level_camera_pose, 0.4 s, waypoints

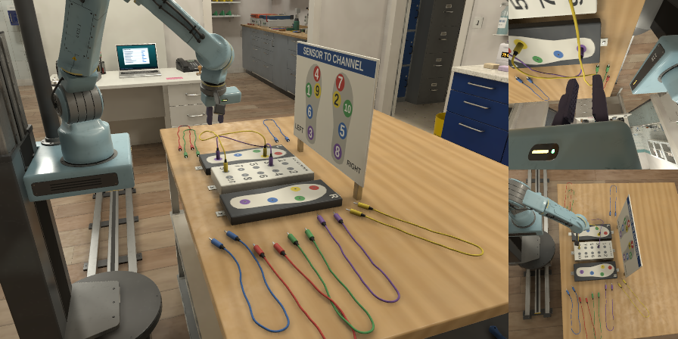R -122 311 1041, -12 96 24, -88 0 -47, 23. Base. Camera 480, 0 41 91, 100 0 0
R469578510488596524412500453023 B500500500

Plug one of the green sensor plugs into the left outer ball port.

R454581540506598483406500465023
